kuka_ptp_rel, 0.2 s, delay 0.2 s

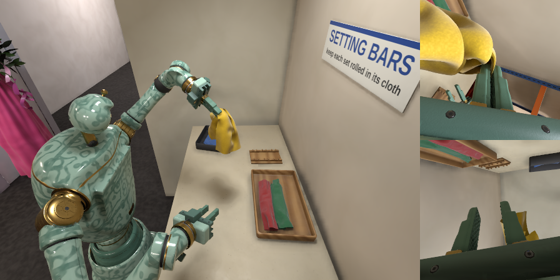R joints 56 51 -20 113 115 -71 -10, 564 -187 212, 47 81 -35, -88 45 -15, 29. L joints 145 34 -90 92 -101 70 93, 588 60 442, 69 -49 -53, 33 -44 83, 3. Torso joints 227. Base. Camera 617 -607 786, -8 82 -57, 100 5 -5

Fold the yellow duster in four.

R: PTP_REL {A1 -0.03, A2 0.11, A3 0.06, A4 0.25, A5 -0.04, A6 0.06, A7 0.15}
L: PTP_REL {A1 0.14, A2 0.16, A3 0.04, A4 0.21, A5 0.01, A6 0.09, A7 0.05}
L: GRIP(0.6)
SET_base({forward -0.3, left 0.0, turn_left 0.00})
